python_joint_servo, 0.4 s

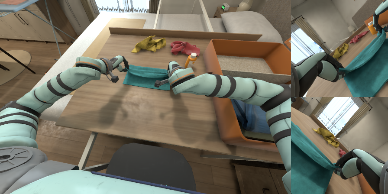R joints 76 43 -66 122 54 -112 124, 531 -47 57, 37 5 -93, 93 1 37, 1, tips 12 35 102, 18 48 104, 4 48 104. L joints 40 61 -26 129 54 -73 74, 527 176 67, 32 -24 -92, -91 19 -37, 1, tips 11 -33 104, 17 -47 105, 4 -46 104. Torso joints 191. Base. Head 9 49. Camera 167 12 426, 50 10 -86, 15 -99 -3
right.servo_j([1.318, 0.749, -1.148, 2.133, 0.938, -1.958, 2.168])
right.gripper.move(0.001)
right.move_thumb(0.012, 0.035, 0.102)
right.move_index(0.018, 0.048, 0.104)
right.move_middle(0.004, 0.048, 0.104)
left.servo_j([0.693, 1.059, -0.451, 2.250, 0.946, -1.266, 1.299])
left.gripper.move(0.001)
left.move_thumb(0.011, -0.033, 0.104)
left.move_index(0.017, -0.047, 0.105)
left.move_middle(0.004, -0.046, 0.104)
torso.move(0.191)
base.move(0.000, 0.000, 0.000)
head.move(0.149, 0.850)

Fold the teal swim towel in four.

right.servo_j([1.249, 0.701, -1.205, 2.196, 0.839, -2.112, 2.275])
right.gripper.move(0.000)
right.move_thumb(0.014, 0.044, 0.099)
right.move_index(0.017, 0.041, 0.101)
right.move_middle(0.004, 0.046, 0.103)
left.servo_j([0.466, 1.031, -0.430, 2.353, 0.652, -1.132, 1.268])
left.gripper.move(0.000)
left.move_thumb(0.014, -0.047, 0.098)
left.move_index(0.017, -0.037, 0.101)
left.move_middle(0.004, -0.042, 0.102)
